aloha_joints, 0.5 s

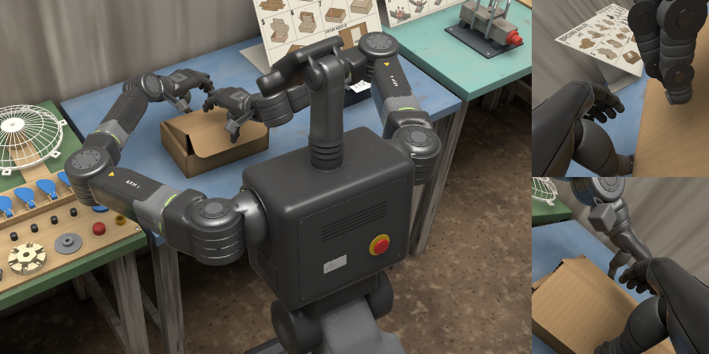R joints 103 26 -93 127 32 -87 91, 487 5 124, 37 8 -93, 90 21 38, 89, tips 15 -7 124, 21 97 125, 4 96 125, -13 97 121, -28 98 106. L joints 89 28 -81 74 115 -36 -41, 636 -9 80, 16 -39 -91, -34 84 -42, 59, tips 14 -10 124, 21 -85 125, 4 -84 126, -12 -84 122, -27 -87 109. Torso joints 175. Base. Camera -693 582 1211, 62 -37 -69, -49 -87 3
[1.557, 0.490, -1.415, 1.289, 2.012, -0.635, -0.717, 0.62, 0.014, -0.010, 0.124, 0.021, -0.085, 0.125, 0.004, -0.084, 0.126, -0.012, -0.084, 0.122, -0.027, -0.087, 0.109, 1.797, 0.451, -1.617, 2.223, 0.559, -1.523, 1.590, 0.92, 0.015, -0.007, 0.124, 0.021, 0.097, 0.125, 0.004, 0.096, 0.125, -0.013, 0.097, 0.121, -0.028, 0.098, 0.106, 0.175, 0.000, 0.000, 0.000]

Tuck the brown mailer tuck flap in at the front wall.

[1.557, 0.493, -1.417, 1.295, 2.009, -0.629, -0.711, 0.64, 0.018, -0.008, 0.125, 0.021, -0.085, 0.125, 0.004, -0.084, 0.126, -0.012, -0.084, 0.122, -0.027, -0.087, 0.109, 1.813, 0.443, -1.580, 2.055, 0.734, -1.419, 1.456, 0.75, 0.014, 0.002, 0.124, 0.021, 0.097, 0.126, 0.004, 0.097, 0.125, -0.013, 0.097, 0.121, -0.028, 0.098, 0.106, 0.175, 0.000, 0.000, 0.000]
